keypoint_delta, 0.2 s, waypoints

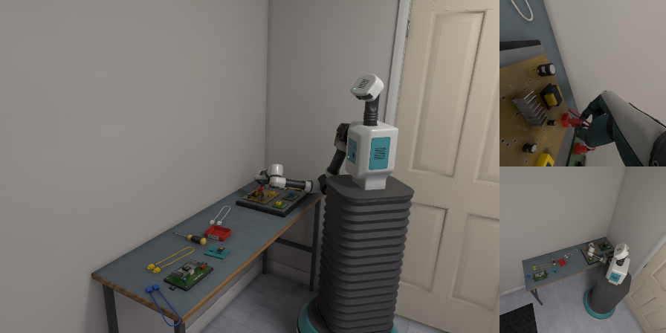R 84 790 2076, 16 75 64, -90 -16 41, 1, tips 15 36 124, 16 58 125, 7 45 62, -10 43 56, -22 41 51. Base. Camera 888, 0 31 95, 100 -1 0

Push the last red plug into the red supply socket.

R497506508494496505503497502t501509497i501491497m500500500r500500500l500500500 B500500500
